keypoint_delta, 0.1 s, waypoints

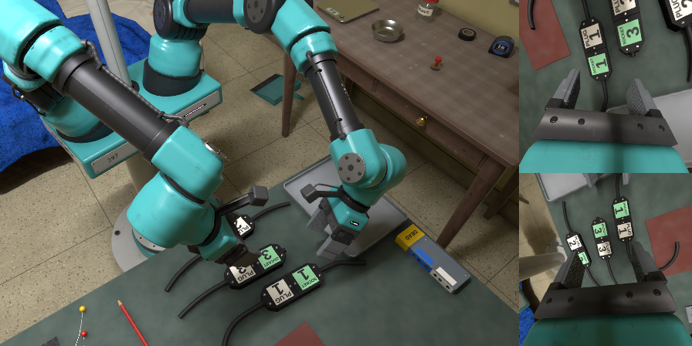R -35 616 363, 50 83 26, 44 1 -90, 76. L 129 715 420, -48 82 -32, -12 29 95, 74. Camera 1621, 0 77 64, 100 0 0

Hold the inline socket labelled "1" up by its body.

R506501498497497504504497508 L498512489482488499509505500
